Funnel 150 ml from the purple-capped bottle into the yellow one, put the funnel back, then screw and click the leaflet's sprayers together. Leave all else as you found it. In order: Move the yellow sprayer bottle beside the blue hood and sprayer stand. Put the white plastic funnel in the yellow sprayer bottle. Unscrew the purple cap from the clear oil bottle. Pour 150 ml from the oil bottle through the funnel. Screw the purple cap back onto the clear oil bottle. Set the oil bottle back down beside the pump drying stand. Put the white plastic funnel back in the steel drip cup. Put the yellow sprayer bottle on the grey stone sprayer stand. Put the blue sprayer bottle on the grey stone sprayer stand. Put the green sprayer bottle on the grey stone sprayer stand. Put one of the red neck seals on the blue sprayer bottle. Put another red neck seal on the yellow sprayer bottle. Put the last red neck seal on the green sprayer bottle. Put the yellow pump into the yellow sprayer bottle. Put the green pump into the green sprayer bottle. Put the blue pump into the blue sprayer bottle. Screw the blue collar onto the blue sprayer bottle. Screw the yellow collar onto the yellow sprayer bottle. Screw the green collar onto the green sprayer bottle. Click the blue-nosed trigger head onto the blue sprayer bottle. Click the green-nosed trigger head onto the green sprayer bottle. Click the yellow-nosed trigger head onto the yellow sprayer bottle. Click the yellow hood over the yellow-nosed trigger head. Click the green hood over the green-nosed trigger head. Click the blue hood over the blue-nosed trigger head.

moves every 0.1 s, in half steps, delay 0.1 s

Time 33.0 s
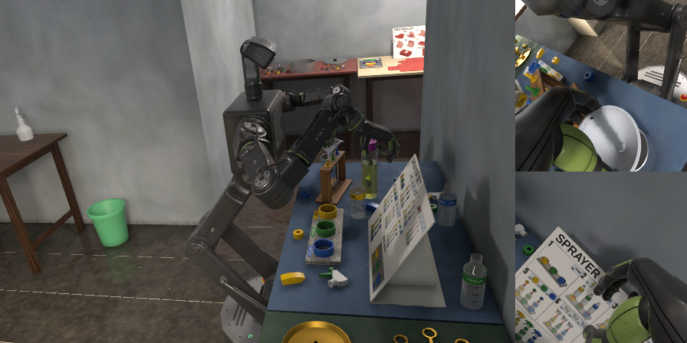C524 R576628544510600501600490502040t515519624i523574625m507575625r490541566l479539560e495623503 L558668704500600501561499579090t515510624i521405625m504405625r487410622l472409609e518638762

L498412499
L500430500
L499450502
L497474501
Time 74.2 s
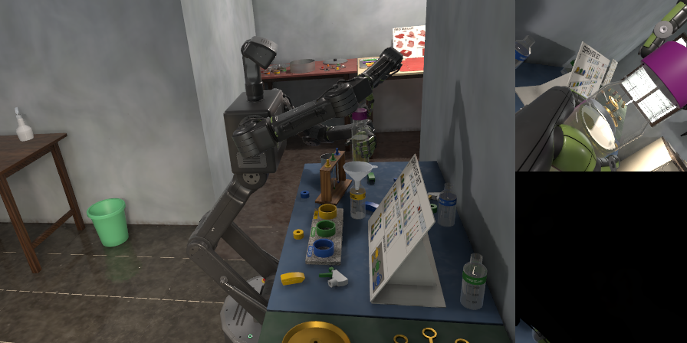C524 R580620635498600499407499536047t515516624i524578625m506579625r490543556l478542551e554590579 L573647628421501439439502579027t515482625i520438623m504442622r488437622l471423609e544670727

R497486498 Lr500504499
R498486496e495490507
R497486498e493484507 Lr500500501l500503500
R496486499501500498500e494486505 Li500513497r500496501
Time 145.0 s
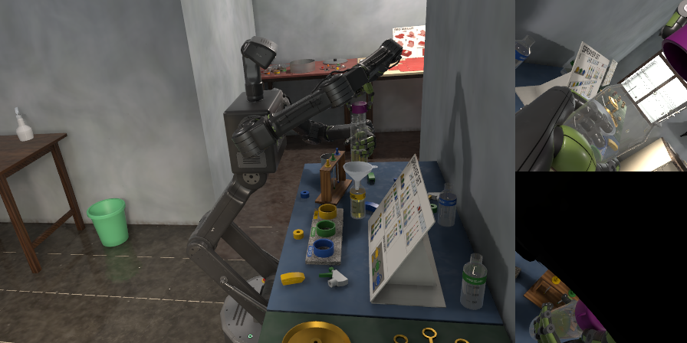C524 R580614634499600499407500537047t515516624i524577626m506578625r490543556l478542551e551582581 L573647628421500439439502579025t514486623i523440627m506453624r488443620l473426609e544669728

R496500502497506501500 L497498501503500499500
R498500506492522502500e503508502 L499498504507500497500
R499498509487536501500 L500498507509500497500
R499498512483544500500e503504499 L500498507509500497500
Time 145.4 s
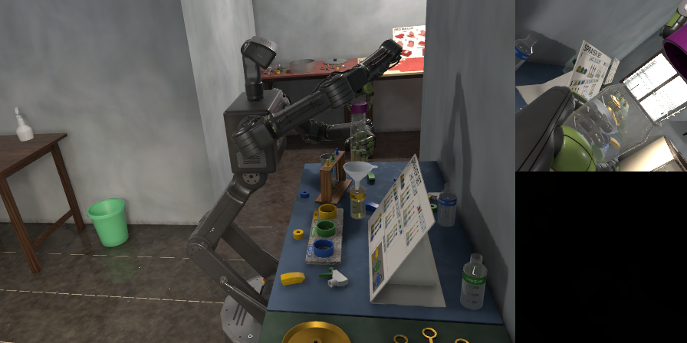C524 R580615636498600495411501546047t515516624i524577626m506578625r490543556l478542551e551583581 L573648629421503439439500579025t514486623i523440627m506453624r488443620l473426609e544668729

R500498514481546499500e502502501 L498498506508500496500
R499500516481548499500e499496502
R500498514483546500500
R499498512484540501500 L498498499
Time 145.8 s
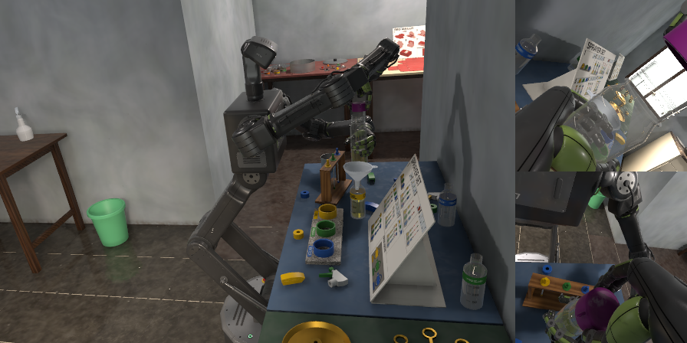C524 R580615639494598481432510573047t515516624i524577626m506578625r490543556l478542551e551583581 L573648630421507439439498579025t514486623i523440627m506453624r488443620l473426609e545666731

R498498506490530500500e503504499
L498496499502500501500
R497498498
hold
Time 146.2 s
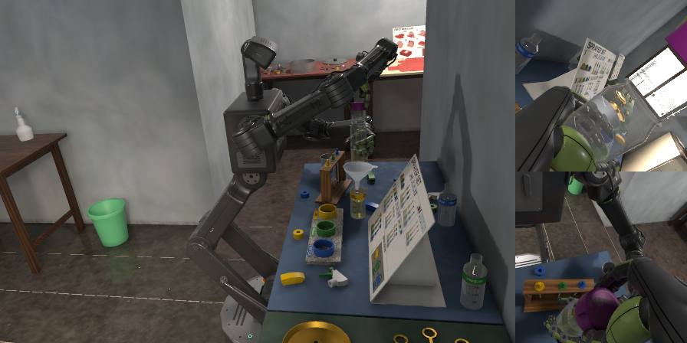C524 R580615640490597477446515583047t515516624i524577626m506578625r490543556l478542551e551582580 L573648630421506439439497579025t514486623i523440627m506453624r488443620l473426609e545666731

L497498498
hold
hold
R498498496 L498498496
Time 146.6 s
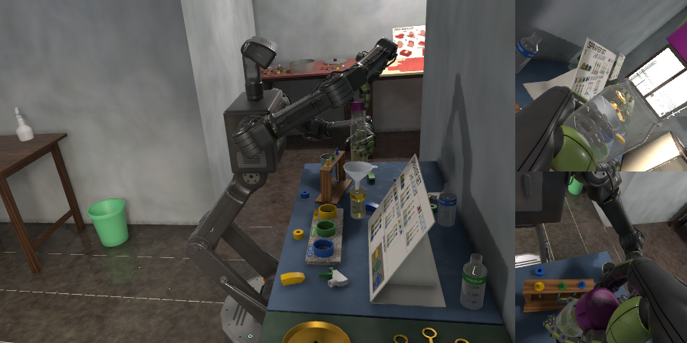C524 R580615640491597477446514583047t515516624i524577626m506578625r490543556l478542551e551582580 L573648630421506439439497579025t514486623i523440627m506453624r488443620l473426609e545666731

hold
hold
hold
R497500498
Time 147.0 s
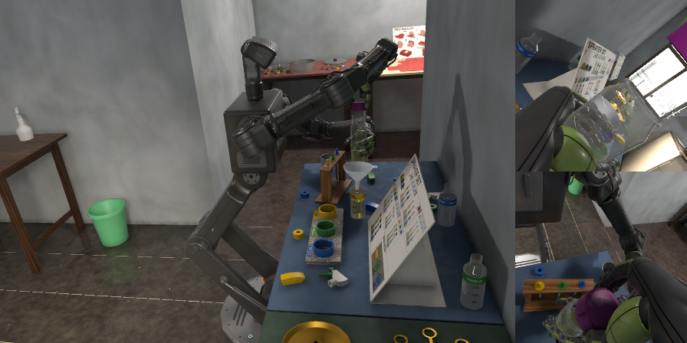C524 R581615640491597477446514583047t515516624i524577626m506578625r490543556l478542551e551582580 L573648630421506439439497579025t514486623i523440627m506453624r488443620l473426609e545666731

R497504498
R497508498
R497510498
R497510498
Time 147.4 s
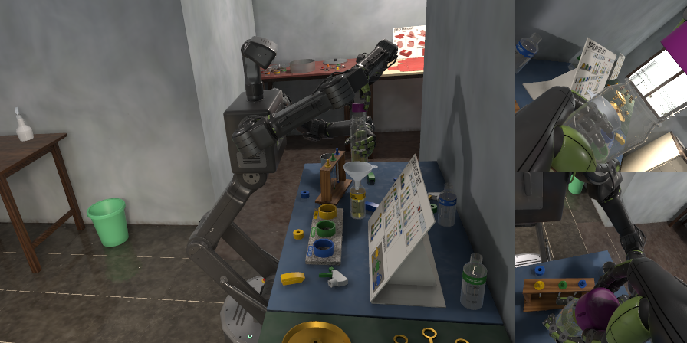C524 R581616640491597477446514583047t515516624i524577626m506578625r490543556l478542551e551583580 L573648630421506439439497579025t514486623i523440627m506453624r488443620l473426609e545666731

R495506494 Lt505461490
R492500490
R492498487
R492498487
